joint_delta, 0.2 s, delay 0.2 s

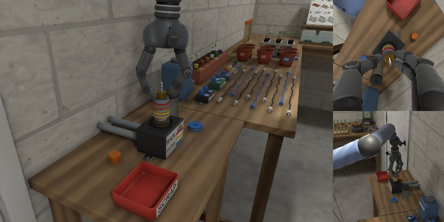R joints 120 18 -104 106 -76 24 127, 696 49 174, 4 3 -100, 62 78 5, 32, tips 0 -28 177, 15 27 178, -15 27 178. Torso joints 515. Camera 272 492 398, 61 -67 -42, -73 -68 2

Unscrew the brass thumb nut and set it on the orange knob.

R483497524499471484795501t500499500i500500500m500501500 T501
